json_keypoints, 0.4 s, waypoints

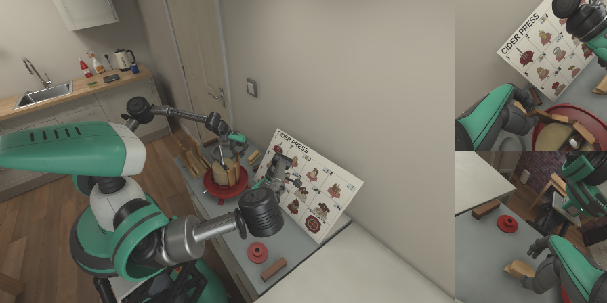R 465 -253 74, 0 0 -100, -98 19 0, 44, tips 15 18 124, 24 76 125, 6 76 125, -10 40 66, -21 38 59. L 562 -25 180, -7 3 -100, -89 46 8, 6, tips 15 -35 124, 24 -55 125, 7 -57 125, -10 -43 56, -22 -42 51. Base. Camera 59 -579 831, 48 60 -64, 72 -69 -11
{"right": {"points": [465.1, -252.8, 194.3, 495.9, -259.5, 74.2, 433.4, -247.2, 74.4], "thumb": [15.0, 17.7, 124.2], "index": [23.6, 76.5, 125.5], "middle": [6.4, 76.5, 125.4], "ring": [-10.1, 40.0, 65.7], "little": [-21.0, 38.5, 59.2]}, "left": {"points": [570.8, -28.3, 300.0, 551.0, -18.8, 181.3, 573.7, -30.6, 179.3], "thumb": [14.8, -35.2, 123.6], "index": [23.8, -55.2, 125.3], "middle": [6.9, -56.7, 124.9], "ring": [-9.9, -42.8, 55.8], "little": [-21.8, -41.6, 50.7]}, "base": [0.0, 0.0, 0.000]}

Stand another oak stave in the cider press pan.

{"right": {"points": [465.0, -252.8, 194.3, 495.9, -259.6, 74.3, 433.4, -247.2, 74.4], "thumb": [15.1, 17.3, 124.1], "index": [23.6, 76.6, 125.5], "middle": [6.4, 76.6, 125.4], "ring": [-10.1, 39.7, 65.0], "little": [-20.6, 38.6, 59.3]}, "left": {"points": [555.0, -29.1, 294.9, 544.4, -20.6, 175.3, 562.1, -29.7, 174.7], "thumb": [17.2, -53.5, 116.9], "index": [21.5, -44.7, 121.1], "middle": [5.9, -47.5, 120.4], "ring": [-10.3, -42.2, 56.1], "little": [-21.1, -40.8, 51.4]}, "base": [-0.1, -0.1, 0.000]}
